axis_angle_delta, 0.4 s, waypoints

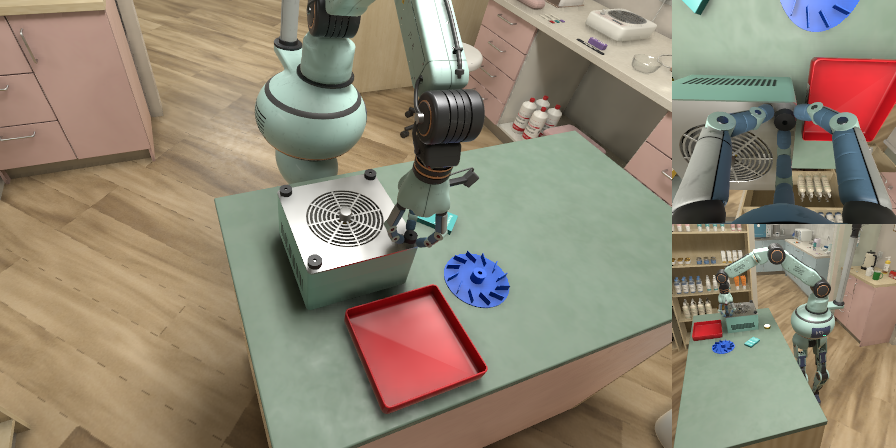R -75 -624 1007, 0 0 -100, -48 -88 0, 28, tips 0 -22 146, 19 11 146, -19 11 146. Base. Camera -414 -1019 1560, 29 61 -74, 93 -35 7

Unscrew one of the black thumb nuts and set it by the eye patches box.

position: 0.0 -0.1 0.0; rotation: 0.00 0.00 -1.00 17.8; gripper: 0.8; thumb: 0.0 0.5 0.0; index: -0.5 -0.3 0.0; middle: 0.0 0.0 0.0
base: 0.0 0.0 0.0
